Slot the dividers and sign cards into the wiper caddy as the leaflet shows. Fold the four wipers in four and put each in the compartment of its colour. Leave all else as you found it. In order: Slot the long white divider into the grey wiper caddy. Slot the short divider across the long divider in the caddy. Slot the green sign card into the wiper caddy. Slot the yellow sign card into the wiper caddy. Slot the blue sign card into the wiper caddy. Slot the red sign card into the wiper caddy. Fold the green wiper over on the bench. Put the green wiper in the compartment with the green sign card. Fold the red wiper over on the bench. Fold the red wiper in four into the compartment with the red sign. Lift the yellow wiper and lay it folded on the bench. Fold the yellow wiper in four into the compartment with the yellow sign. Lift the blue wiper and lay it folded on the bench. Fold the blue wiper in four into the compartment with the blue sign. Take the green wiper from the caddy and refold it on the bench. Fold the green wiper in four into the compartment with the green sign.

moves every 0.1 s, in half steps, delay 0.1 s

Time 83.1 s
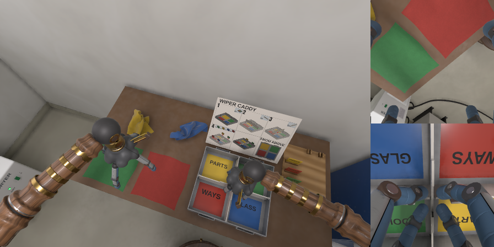C562 R567757295496600500456498590024t500478679i522500679m500522679r478500679e647663229 L447707314500600500595500468196t500610679i610500679m500390679r390500679e384639229

hold
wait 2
R501490498t500498500i502500500m500502500r498500500
R503476497
R506458499
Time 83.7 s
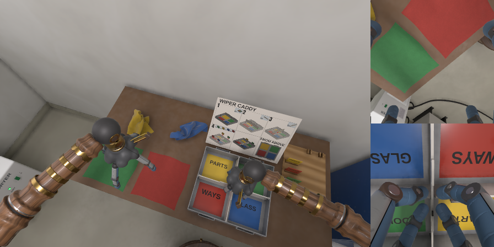C562 R567755295496600500456498590025t500477679i523500679m500522679r478500679e647663229 L447707314500600500595500468196t500610679i610500679m500390679r390500679e384639229

R514446499
R543458500e530476497
R571478504e540478488
R586494507
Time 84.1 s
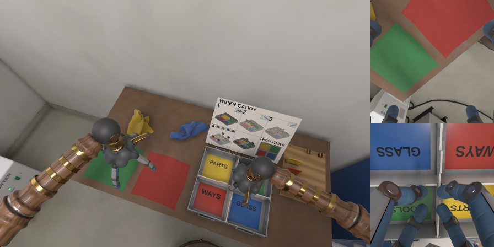C562 R576746296496600500456498590028t500476679i524500679m500524679r477500679e656658227 L447708314500600500595500468196t500610679i610500679m500390679r390500679e384639229

R590500508500500498500
R588500506
R586502507500500498500e532484480
R588502506e533482482
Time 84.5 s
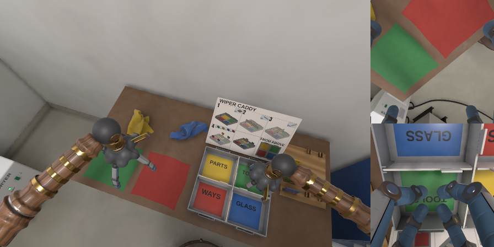C562 R595747299497600500456499590028t500476679i524500679m500524679r477500679e665656221 L447707314500600500595500468196t500610679i610500679m500390679r390500679e384639229

R588500506500500498500
R588500506
R588502506500500498500
R588502506e523486484
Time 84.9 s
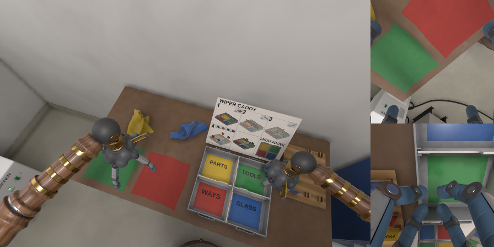C562 R615747301498600500455499590028t500476679i524500679m500524679r477500679e672653215 L447707314500600500595500468196t500610679i610500679m500390679r390500679e384640229

R588502506e522484487
R588502506501500498500e519486485
R588502506e516488488
R586504507e512490491
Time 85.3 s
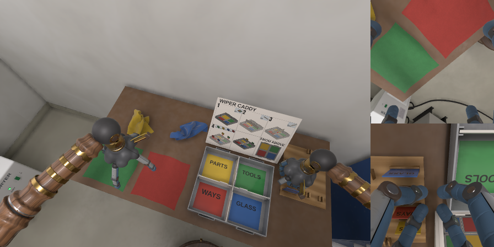C562 R634748303499600500455500589028t500476679i524500679m500524679r477500679e677650211 L447707314500600500595500468196t500610679i610500679m500390679r390500679e384639229

R581510506500502498500e509494494
R556530501
R527546500501500498500
R508542498
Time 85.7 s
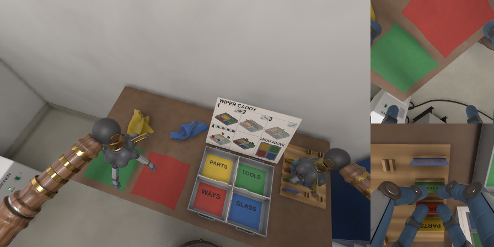C562 R647754305499600500456500590028t500476679i524500679m500524679r477500679e677652210 L447707314500600500595500468196t500610679i610500679m500390679r390500679e384640229

R501526498
R501510498
hold
hold
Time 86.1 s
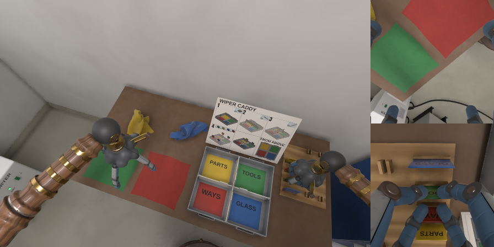C562 R647758305500600500456500590028t500476679i524500679m500524679r477500679e676653210 L447707314500600500595500468196t500610679i610500679m500390679r390500679e384640229

hold
R500502498
R500504498
R499510496
R501514496
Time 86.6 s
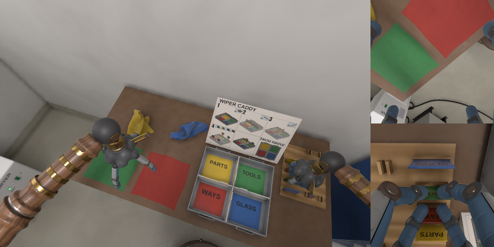C562 R647759305500600500456500590028t500476679i524500679m500524679r477500679e676654210 L447707314500600500595500468196t500610679i610500679m500390679r390500679e384640229

R499516496
R499516496
R501512496
R501506498
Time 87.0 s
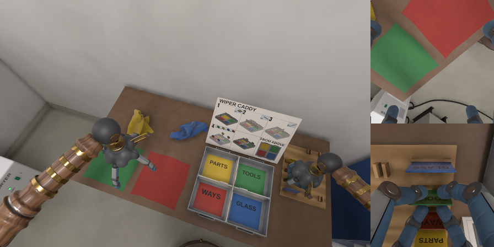C562 R647763304500600500456500590028t500476679i524500679m500524679r477500679e674656210 L447707314500600500595500468196t500610679i610500679m500390679r390500679e384640229

hold
hold
hold
Rt500506500i495500500m500495500r505500500
hold
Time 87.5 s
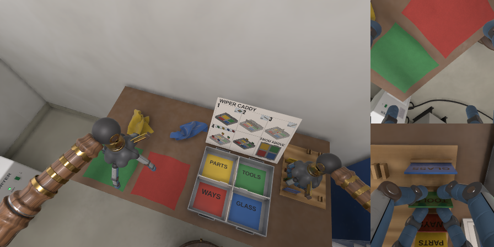C562 R647764304500600500456500590026t500478679i523500679m500523679r477500679e674656210 L447707314500600500595500468196t500610679i610500679m500390679r390500679e384640229

Rt500506500i494500500m500494500r506500500
Rt500506500i494500500m500494500r506500500
Rt500506500i494500500m500494500r506500500
Rt500506499i494500499m500494499r506500499
